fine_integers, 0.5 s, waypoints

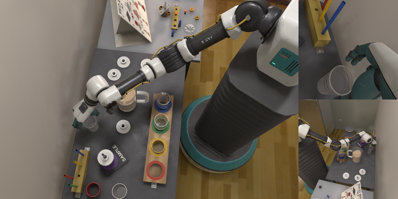R 568 -531 117, 0 0 -100, 97 -23 0, 74, tips 15 2 125, 24 91 126, 7 91 125, -9 41 66, -22 39 59. Base. Camera 682 -113 1275, -29 -21 -93, -59 80 0
56797,-53134,11705,24577,19527,-11,7395,1522,238,12468,2399,9145,12552,674,9122,12521,-944,4050,6643,-2156,3946,5924,0,0,0

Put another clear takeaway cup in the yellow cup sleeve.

56812,-53099,9139,24591,19540,-25,4809,1527,1762,12473,2304,7911,12553,572,7896,12529,-1044,4050,6343,-2056,3946,5724,-25,12,0
